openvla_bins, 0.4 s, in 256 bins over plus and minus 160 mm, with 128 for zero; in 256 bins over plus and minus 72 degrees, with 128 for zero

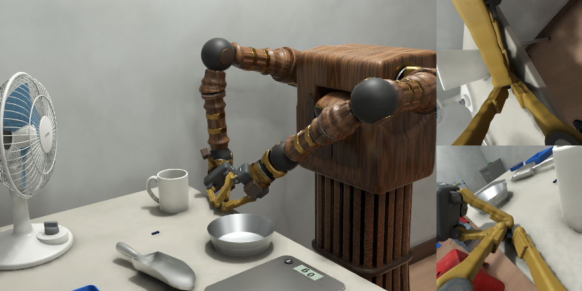R 4 139 1452, -1 49 -87, -72 59 35, 12. L 10 149 1425, -72 59 35, 69 64 35, 6. Camera 567, -4 -96 -28

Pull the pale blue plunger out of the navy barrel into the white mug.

129 128 129 128 128 128 0 128 128 128 128 128 128 4
